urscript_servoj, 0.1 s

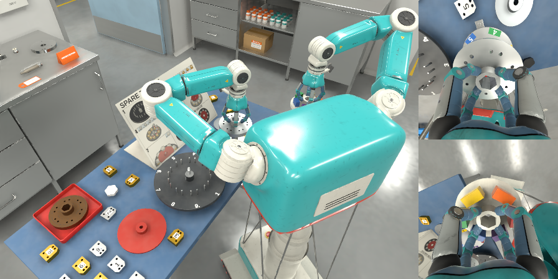R joints 117 70 -85 136 -60 79 120, 286 -184 201, -1 0 -100, -82 57 1, 34, tips 0 -24 122, 24 0 122, 0 24 122, -24 0 122. L joints 94 48 -67 123 -77 92 66, 339 110 157, 1 -1 -100, 88 -48 1, 34, tips 0 24 122, 25 0 122, 0 -23 123, -23 0 122. Torso joints 408. Base. Camera -421 544 908, 66 -28 -70, -40 -91 -2
servoj([2.0439, 1.2259, -1.4918, 2.3759, -1.0495, 1.3732, 2.0958]) # right
rq_move(186) # right
set_thumb([0.000, -0.024, 0.122]) # right
set_index([0.024, 0.000, 0.122]) # right
set_middle([0.000, 0.024, 0.122]) # right
set_ring([-0.024, 0.000, 0.122]) # right
servoj([1.6376, 0.8448, -1.1701, 2.1396, -1.3453, 1.5999, 1.1505]) # left
rq_move(186) # left
set_thumb([0.000, 0.024, 0.122]) # left
set_index([0.025, 0.000, 0.122]) # left
set_middle([0.000, -0.023, 0.123]) # left
set_ring([-0.023, 0.000, 0.122]) # left
set_torso([0.408])
set_base([0.000, 0.000, 0.0000])

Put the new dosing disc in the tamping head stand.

servoj([2.0468, 1.2280, -1.4893, 2.3776, -1.0456, 1.3748, 2.0969]) # right
rq_move(216) # right
set_thumb([0.001, 0.002, 0.108]) # right
set_index([-0.015, 0.001, 0.092]) # right
set_middle([0.003, -0.013, 0.097]) # right
set_ring([0.013, 0.001, 0.098]) # right
servoj([1.6086, 0.8375, -1.1917, 2.1614, -1.3870, 1.5808, 1.1659]) # left
rq_move(216) # left
set_thumb([0.000, -0.004, 0.106]) # left
set_index([-0.013, 0.000, 0.097]) # left
set_middle([0.000, 0.016, 0.094]) # left
set_ring([0.015, 0.000, 0.095]) # left
